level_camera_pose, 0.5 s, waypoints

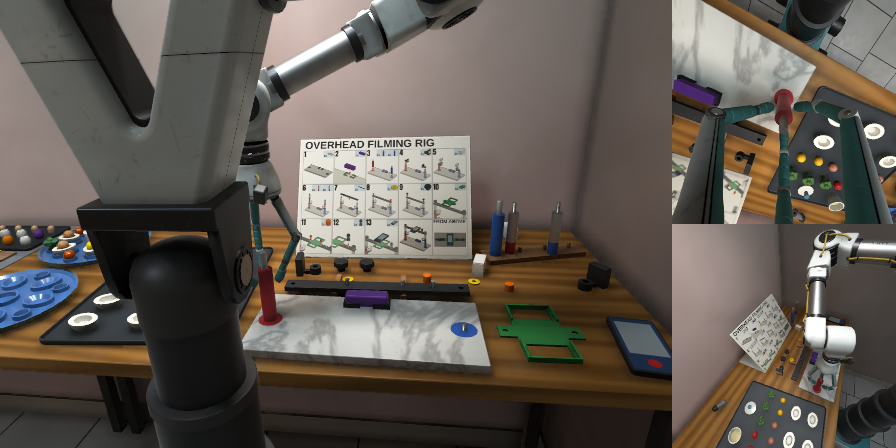R -141 345 676, 0 100 0, -97 0 22, 35, tips 0 -24 200, 21 12 199, -21 12 200. Base. Camera 1253, -2 35 93, 100 5 0
R465586419500600500403500522035t500500500i500500500m500500500 B500500500

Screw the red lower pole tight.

R465586419500600500403500523024t500506500i496498500m504497500
